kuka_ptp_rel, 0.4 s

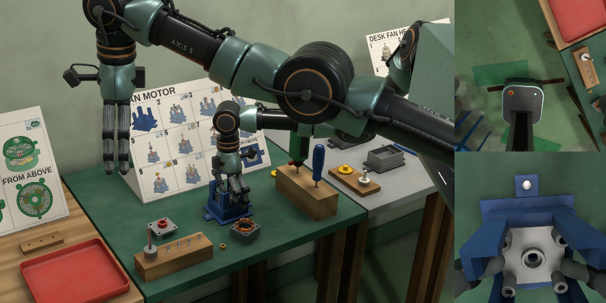R joints 10 37 76 39 -92 -128, 432 -484 42, -2 6 -100, -50 87 6, 58, tips 0 -30 130, 12 56 139, -12 34 134. L joints 99 -22 10 5 -107 114, 628 -10 473, 3 -2 -100, 2 -100 2, 126, tips 0 75 145, 12 -74 147, -12 -74 147. Torso joints 837. Base. Camera 481 893 964, -3 -87 -49, -100 2 1

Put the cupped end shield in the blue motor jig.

R: PTP_REL {A1 0.24, A2 -0.12, A3 -0.26, A4 -0.15, A5 -0.03, A6 -0.13}
R: GRIP(63.4)
R: SET_thumb({thumb_x 0.0, thumb_y -6.3, thumb_z 6.3})
R: SET_index({index_x 0.0, index_y 4.4, index_z 3.2})
R: SET_middle({middle_x 0.0, middle_y 8.4, middle_z 5.6})
L: PTP_REL {A1 -0.11, A2 0.00, A3 0.15, A4 -0.04, A5 -0.03, A6 0.00}
